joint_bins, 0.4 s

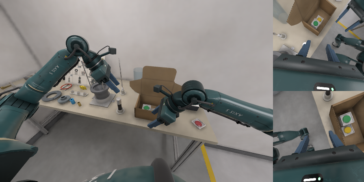R joints 74 35 -74 119 -98 72 0, 382 2 141, 7 50 -86, 99 -14 0, 68. L joints 65 52 -38 112 -85 96 -13, 444 189 249, 19 -47 -86, -93 -38 0, 53. Torso joints 312. Base. Head 13 37. Camera 114 19 494, 78 17 -60, 22 -98 0

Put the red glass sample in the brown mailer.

126 128 127 128 126 127 127 158 125 129 128 129 127 126 127 122 100 128 128 128 128 128
